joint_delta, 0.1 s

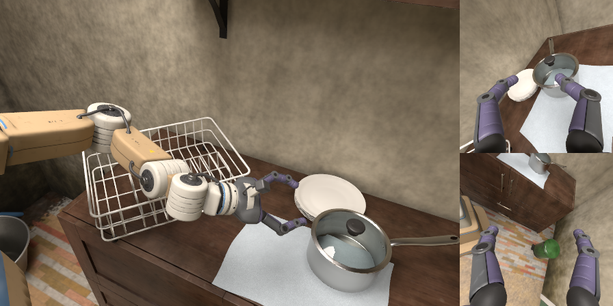R joints 72 123 -67 123 -38 40 135, 288 -441 281, 58 55 -60, 81 -44 38, 126, tips 0 -74 146, 0 74 147. L joints 66 38 -84 108 7 -65 142, 593 181 214, 95 -6 -31, -19 -89 -40, 63, tips 0 40 146, 0 -40 147. Torso joints 492. Camera 305 -191 689, 27 74 -62, 94 -33 3

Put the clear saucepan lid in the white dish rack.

L448435607448431459554501t500500500i500500500
